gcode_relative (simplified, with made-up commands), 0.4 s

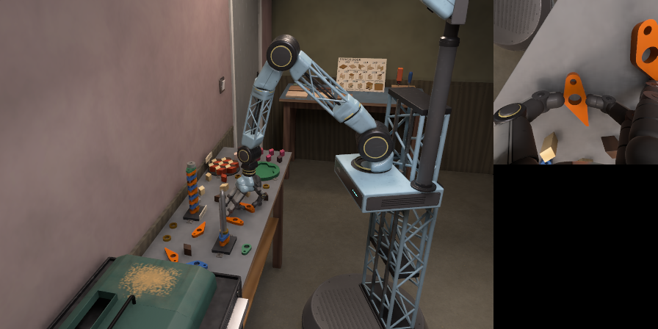R 553 -171 4, 4 1 -100, 95 32 4, 33, tips 0 -30 157, 30 120 161, 0 26 159, -30 119 162. Base. Camera 708 1483 1017, -8 -90 -43, -99 10 -2

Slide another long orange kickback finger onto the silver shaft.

G91 G1 X7.5 Y18.2 Z36.4 A0.1 B0.4 C-3.3 S17.8
M100 (thumb) 0.0 2.4 -0.3
M100 (index) 0.0 -6.8 4.6
M100 (middle) 0.0 -2.4 -1.0
M100 (ring) 0.0 -9.9 6.9
